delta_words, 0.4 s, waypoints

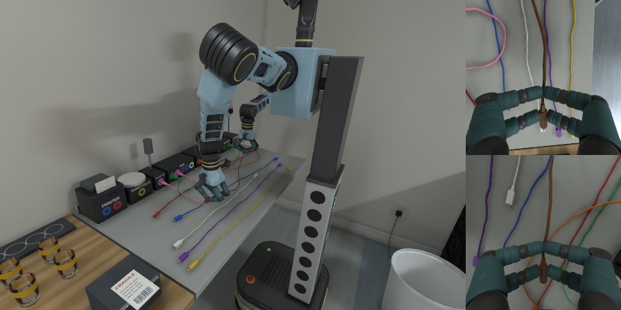R 77 486 1140, -2 100 -6, -98 0 20, 0, tips 19 -6 109, 19 7 109, -19 11 107, -19 -11 107. L -57 476 699, 4 100 5, 76 0 -65, 0, tips 19 5 108, 19 -7 109, -19 -11 108, -19 11 108. Base. Camera 566, 1 40 92, 100 -2 0

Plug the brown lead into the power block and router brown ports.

R left 14 down 16 away 61 tipaway 1 ccw 30t500506495i500490493m500493496r500507496 L right 5 down 15 away 133 cw 26t500494496i500509493m500507495r500493495 B500500500
